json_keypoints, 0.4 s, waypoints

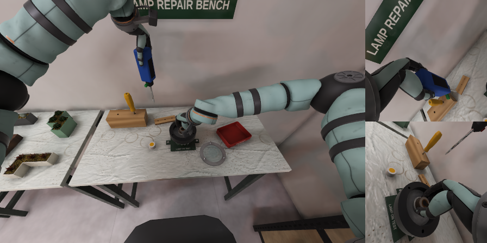R 491 -36 102, 0 0 -100, 84 55 0, 24, tips 13 20 104, 18 57 105, 3 57 105. L 594 80 359, -2 2 -100, -99 14 2, 36, tips 4 -13 103, 18 -59 105, 5 -64 105. Base. Head -4 40. Camera 150 -7 536, 67 -6 -74, -8 -100 1
{"right": {"points": [491.2, -36.0, 221.6, 472.7, -48.1, 101.6, 509.7, -24.0, 101.6], "thumb": [13.4, 19.9, 104.3], "index": [17.7, 56.6, 105.2], "middle": [3.3, 56.9, 105.2]}, "left": {"points": [596.0, 77.5, 479.3, 566.0, 84.1, 360.0, 621.3, 76.3, 358.8], "thumb": [4.2, -13.2, 103.4], "index": [18.4, -59.4, 105.2], "middle": [4.5, -63.8, 105.3]}, "base": [0.0, 0.0, 0.000], "head": [-0.077, 0.700]}

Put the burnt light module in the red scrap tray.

{"right": {"points": [490.9, -36.1, 225.6, 478.7, -44.1, 105.5, 503.7, -28.0, 105.6], "thumb": [14.3, 40.9, 97.3], "index": [16.7, 42.6, 100.1], "middle": [4.1, 48.2, 102.3]}, "left": {"points": [595.7, 77.7, 479.4, 573.5, 83.1, 359.8, 613.9, 77.4, 359.0], "thumb": [10.6, -45.2, 94.5], "index": [17.3, -38.7, 98.4], "middle": [4.6, -51.8, 101.6]}, "base": [0.2, 0.6, 0.000], "head": [-0.075, 0.699]}
